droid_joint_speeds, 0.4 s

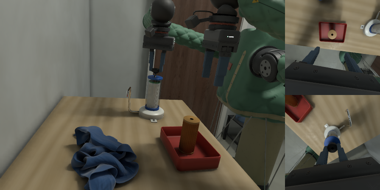R joints 103 -3 -85 87 -78 95 -161, 632 327 198, 0 0 -100, 95 -31 0, 29. L joints -13 89 39 121 103 -113 33, 511 569 231, 0 0 -100, -1 -100 0, 81. Torso joints 465. Base. Camera 728 1069 339, -7 -94 -32, -100 4 8

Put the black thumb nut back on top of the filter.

[-0.01, 0.00, -0.04, 0.02, -0.01, -0.04, 0.01, 0.99, 0.00, 0.00, 0.00, 0.00, 0.00, 0.00, 0.00, 0.27, 0.001, 0.000, 0.000, 0.000]
